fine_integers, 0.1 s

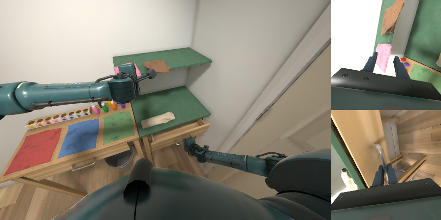R 473 -218 722, 75 14 -64, -63 -13 -77, 12. L 579 41 1199, 95 -8 -30, -31 -5 -95, 46. Base. Head -10 45. Camera 110 -14 1438, 69 -12 -71, -17 -98 0
47271,-21804,72195,-18335,15145,-7160,1162,57851,4080,119949,-14526,14558,-11486,4600,0,0,0,-1754,7869

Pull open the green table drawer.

45429,-21979,72197,-18271,15231,-7108,31,57788,4096,119978,-14525,14553,-11488,4600,-4,2,0,-1755,7853
